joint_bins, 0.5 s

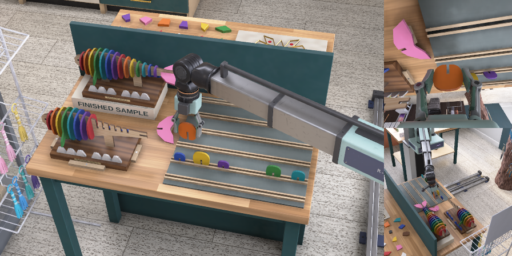R joints 24 89 180 180 8 -92 -109, 801 -299 75, 1 15 -99, -100 9 0, 61. Torso joints 654. Base. Camera 412 955 1384, 20 -68 -70, -97 -25 -4

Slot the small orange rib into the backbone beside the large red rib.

121 137 141 141 129 130 203 132 128 128 128 128
